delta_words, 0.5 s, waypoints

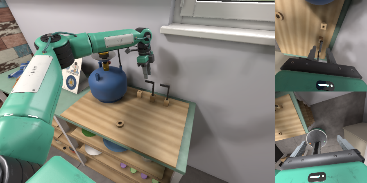R 391 134 193, 0 100 0, 88 0 -48, 110. L 55 373 629, 15 99 -8, 42 0 91, 35. Base. Head 29 38. Camera 568, 0 62 79, 100 0 0

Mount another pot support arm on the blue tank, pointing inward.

R right 0 L right 9 down 54 near 4 tipaway 0 B500500500
